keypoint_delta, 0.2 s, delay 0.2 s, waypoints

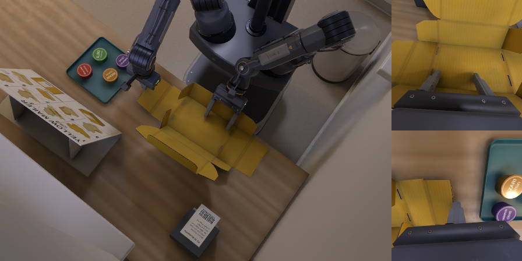R -106 1476 667, -2 100 2, -83 -3 56, 0. L 157 1495 546, -40 69 -61, -84 0 55, 80. Base. Camera 1513, 5 95 32, 100 -5 0

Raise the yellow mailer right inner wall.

R529470481506500496498500500 L501508498503504504503504504 B500500500
